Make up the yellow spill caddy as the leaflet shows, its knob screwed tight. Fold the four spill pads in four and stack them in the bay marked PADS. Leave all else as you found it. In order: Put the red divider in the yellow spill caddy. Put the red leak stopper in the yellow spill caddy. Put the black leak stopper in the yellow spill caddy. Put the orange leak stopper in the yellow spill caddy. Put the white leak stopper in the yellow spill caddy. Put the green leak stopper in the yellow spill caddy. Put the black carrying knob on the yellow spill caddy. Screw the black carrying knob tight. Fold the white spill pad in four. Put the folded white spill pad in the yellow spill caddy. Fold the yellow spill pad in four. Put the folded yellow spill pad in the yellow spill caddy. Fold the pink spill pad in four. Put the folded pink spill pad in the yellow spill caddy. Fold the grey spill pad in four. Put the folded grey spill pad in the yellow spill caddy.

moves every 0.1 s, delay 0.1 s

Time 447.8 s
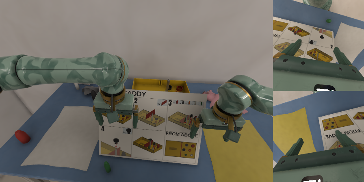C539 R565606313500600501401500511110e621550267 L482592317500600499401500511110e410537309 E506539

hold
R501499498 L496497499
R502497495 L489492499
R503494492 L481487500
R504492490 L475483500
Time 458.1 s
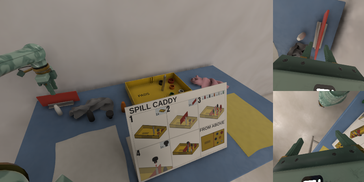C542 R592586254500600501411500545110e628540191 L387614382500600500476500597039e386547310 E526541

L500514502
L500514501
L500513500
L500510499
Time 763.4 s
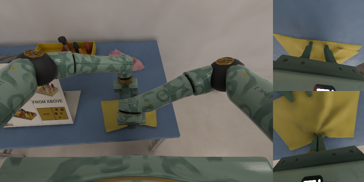C558 R492645301499599516600500505002e559566306 L487646329502596473600499505040e431561309 E500557

L495501495
L494500495
L494500495
L494500496
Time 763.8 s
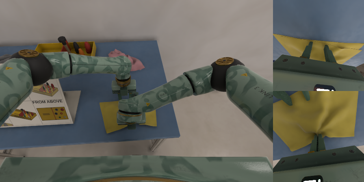C558 R492645301499599516600500505002e559566306 L485646327502596473600499505040e428561308 E500557

L496500497
hold
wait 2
L500497499
L500494500
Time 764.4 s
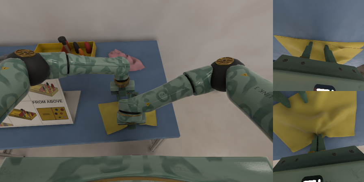C558 R492645301499599516600500505002e559566306 L483646327502596473600500505040e426560308 E500557

L501493502
L503494503501498500500
L506497506502496501500
L507501508502496501500
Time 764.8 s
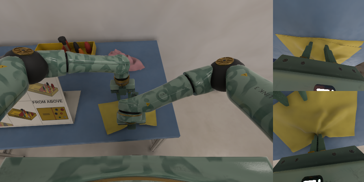C558 R492645301499599516600500505002e559566306 L484643327502596473600499506040e426559309 E500557

L507502507502496500500
L505501505501497500500
L503500502
hold
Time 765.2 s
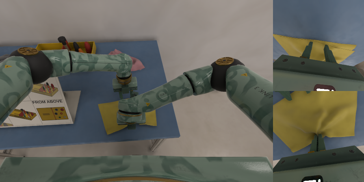C558 R492645301499599516600500505002e559566306 L486644330503597475599500512040e429559309 E500557

L500500500
hold
hold
L499501499501499500500
L498502498501498500500
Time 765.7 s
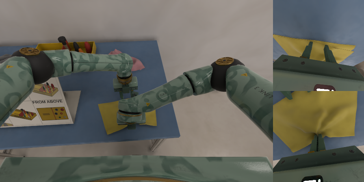C558 R492645301499599516600500505002e559566306 L487644331503597476599500512040e430560309 E500557

L498503498500497500500
L498503499500497500500
hold
hold
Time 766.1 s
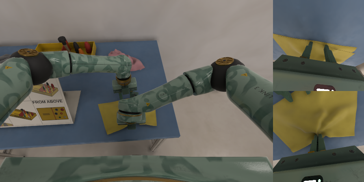C558 R492645301499599516600500505002e559566306 L486645330504597476599500516040e428560309 E500557

hold
L500500499
L500502499
L500503499
L500502499
L500503499
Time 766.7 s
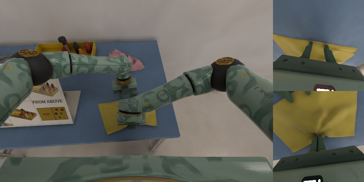C558 R492645301499599516600500505002e559566306 L486646330504597476599500516040e428561308 E500557

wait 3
L500502499
hold
hold
L500502499500500500490
L500502499500500500490
L500503499500500499490
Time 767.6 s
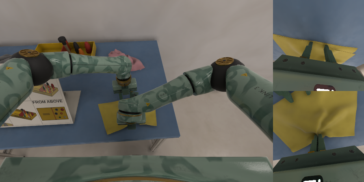C558 R492645301499599516600500505002e559566306 L486646330503597476599500516039e429561309 E500557

L500502499500500499490
L500502499500500500490
L501503499500500500490
L501502499500500500494
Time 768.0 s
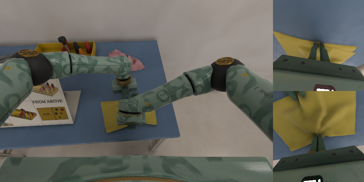C558 R492645301500599516600500505002e559566306 L486646330503597477599500516012e428561309 E500557

L500502499500500499495
hold
hold
L500503499
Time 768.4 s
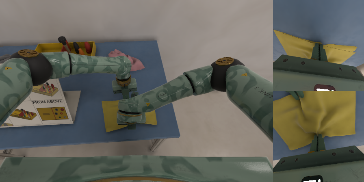C558 R492645301499599516600500505002e559566306 L486646330504597477599500516003e428561308 E500557

hold
hold
L500502499
hold
hold
L500503499
hold
hold
L500502499
hold
hold
L500503499
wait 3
L500502499
hold
hold
L500503499
hold
hold
L500502499
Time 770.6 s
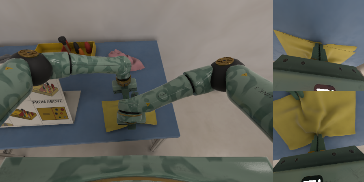C558 R492645301499599516600500505002e559566306 L486646330504597477599500516003e428561308 E500557

hold
L500503499
hold
hold
L500502499
hold
L500503499
hold
hold
hold
L500502499
hold
hold
L500503499
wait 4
L500502499
hold
hold
L500503499
hold
hold
hold
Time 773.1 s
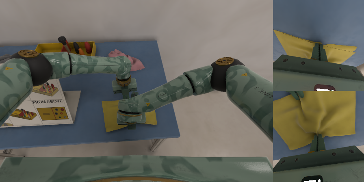C558 R492645301499599516600500505002e559566306 L486646330504597477599500516003e428561308 E500557

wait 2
R500496500 L500497499
R500492500 L500491500
R500488500 L500486501
R500486499 L500484502
R500485499 L500484502
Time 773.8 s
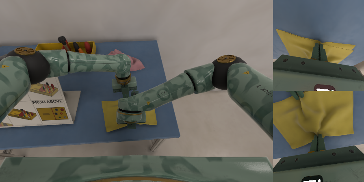C558 R492642301499599516600500505002e559564306 L486643330504597477599500516003e427559309 E500557

R500487500 L500485502
R501492500 L500491501
hold
hold
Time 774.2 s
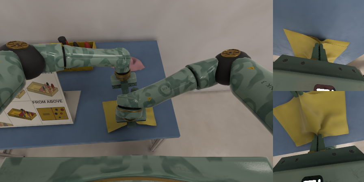C558 R492637301499599516600500505002e560561308 L486637331504597477599500516003e426555310 E500557

hold
hold
R499502499 L499500497499500500500
R499504499 L498502495
R500506500 L497503492498500500500
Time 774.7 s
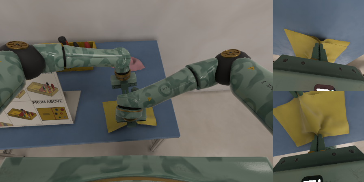C558 R492638301500599516600500505002e560561308 L485637330504597476599500516003e426556310 E500557

R500507500 L497504491498500500500
R500508499 L497507491498500500500
R500509499 L497509492
R500509500 L498510494499500500500
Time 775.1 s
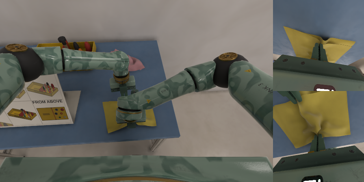C558 R492641301500599516600500505002e559563307 L484640327504596473599500516003e424557309 E500557

R500508500 L499510496
R500506499 L499509498
R500504499 L499506498
R500502500 L500503499
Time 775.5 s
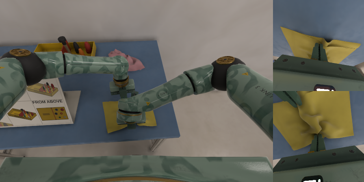C558 R492644301499599516600500505002e559565306 L483644326504596473599500516003e424560308 E500557

hold
hold
hold
L500499500500500500539
hold
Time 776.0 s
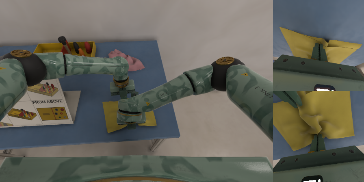C558 R492645301499599516600500505002e559566306 L484645325504596473599500516003e424560308 E500557

hold
L500500499
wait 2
L500498500
L500495500
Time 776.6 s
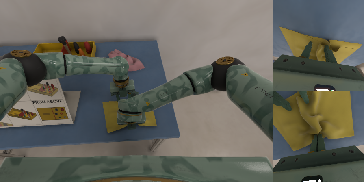C558 R492645301499599516600500505002e559565306 L484645325504596473599500516042e424560308 E500557

L500492501
L500489501501500500500
L501490503503500500500
L503494508505500500500e502491503
